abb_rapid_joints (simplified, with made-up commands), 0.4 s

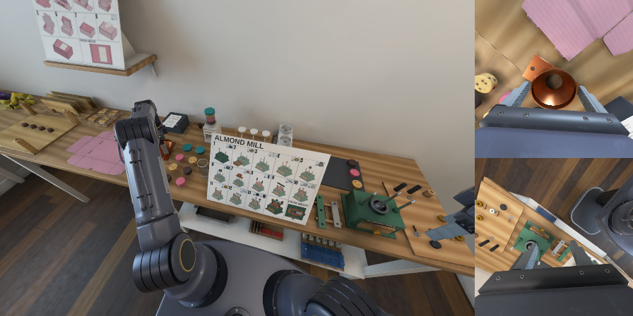R joints -41 -23 -42 98 -35 98 136, 271 -410 281, 0 0 -100, -64 77 0, 66. L joints 23 51 -26 46 5 73 93, 539 554 46, 0 0 -100, 75 66 0, 100. Torso joints 498. Base. Camera 47 19 657, 63 16 -76, 24 -97 0
T_ROB_R: MoveAbsJ [-40.9,-22.9,-41.8,98.4,-35.4,97.8,136.2], v10, fine, tool0;
T_ROB_R: g_MoveTo 65.5;
T_ROB_L: MoveAbsJ [22.7,51.5,-26.2,45.9,4.8,73.3,92.8], v10, fine, tool0;
T_ROB_L: g_MoveTo 99.6;
Set_torso [497.5];
Set_base [0.0,0.0,0.0];

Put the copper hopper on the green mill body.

T_ROB_L: MoveAbsJ [22.6,51.1,-26.2,46.7,4.8,72.5,92.6], v10, fine, tool0;
T_ROB_L: g_MoveTo 92.6;
